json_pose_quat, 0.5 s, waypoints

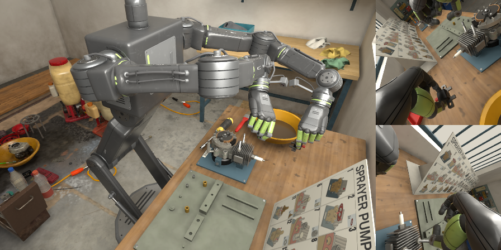R 426 14 991, -17 -30 -94, 69 -72 10, 12, tips 17 28 106, 17 66 108, 6 43 74, -10 40 66, -21 39 59. L 560 136 924, 0 -1 -100, 10 99 -1, 8, tips 15 -31 124, 15 -64 126, 6 -45 63, -10 -43 56, -22 -41 51. Base. Camera 533 -595 1476, -40 70 -60, 87 48 -2
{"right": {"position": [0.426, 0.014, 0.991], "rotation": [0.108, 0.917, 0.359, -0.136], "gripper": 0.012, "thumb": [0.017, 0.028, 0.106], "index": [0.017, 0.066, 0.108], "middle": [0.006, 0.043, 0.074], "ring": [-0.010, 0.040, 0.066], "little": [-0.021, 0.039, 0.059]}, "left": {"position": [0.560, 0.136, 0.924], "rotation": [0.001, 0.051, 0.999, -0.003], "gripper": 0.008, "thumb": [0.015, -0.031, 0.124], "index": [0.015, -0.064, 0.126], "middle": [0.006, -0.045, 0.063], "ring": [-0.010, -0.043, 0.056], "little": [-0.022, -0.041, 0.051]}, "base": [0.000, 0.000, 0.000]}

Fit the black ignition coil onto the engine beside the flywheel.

{"right": {"position": [0.421, 0.014, 0.993], "rotation": [0.109, 0.917, 0.359, -0.135], "gripper": 0.013, "thumb": [0.017, 0.027, 0.107], "middle": [0.006, 0.044, 0.074], "ring": [-0.010, 0.041, 0.065], "little": [-0.021, 0.039, 0.060]}, "left": {"position": [0.555, 0.136, 0.927], "rotation": [0.004, 0.051, 0.999, -0.003], "gripper": 0.000, "thumb": [0.017, -0.052, 0.117], "index": [0.019, -0.043, 0.118], "little": [-0.021, -0.041, 0.052]}, "base": [-0.093, 0.011, -0.007]}
